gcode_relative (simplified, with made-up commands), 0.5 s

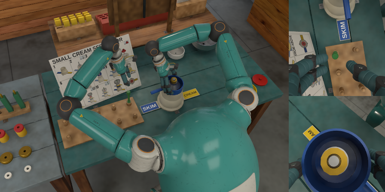R 396 -118 135, -37 -32 -87, -65 76 0, 97, tips 0 -59 146, 12 55 147, -12 55 147. L 477 93 208, -9 -24 -97, -94 35 0, 30, tips 0 24 146, 12 -23 146, -12 -23 147. Base. Camera -264 448 1174, 51 -31 -80, -50 -87 2

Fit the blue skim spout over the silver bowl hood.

T1 G91 G1 X0.5 Y-0.5 Z21.9 A0.0 B0.0 C0.0 S105.3
T1 M100 (thumb) 0.0 -17.8 -1.2
T1 M100 (index) 0.0 14.4 -0.7
T1 M100 (middle) 0.0 14.1 -0.4
T2 G91 G1 X0.0 Y0.0 Z0.0 A0.0 B0.0 C0.0 S29.9
